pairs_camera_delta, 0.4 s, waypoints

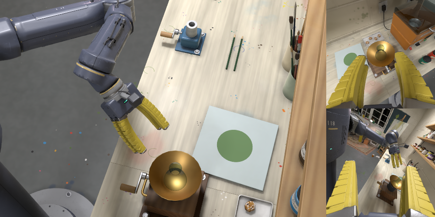R -241 249 912, 5 -79 61, 94 -17 -30, 110. L -30 78 1132, 58 76 30, -63 65 -41, 71. Camera 1347, -2 -49 -87

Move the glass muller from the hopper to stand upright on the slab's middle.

R: position x=+0 y=+0 z=+0 rotation rx=+0.1 ry=+0.0 rz=+0.0 | L: position x=+76 y=+106 z=+59 rotation rx=+5.3 ry=-3.1 rz=-1.3 grip=-1
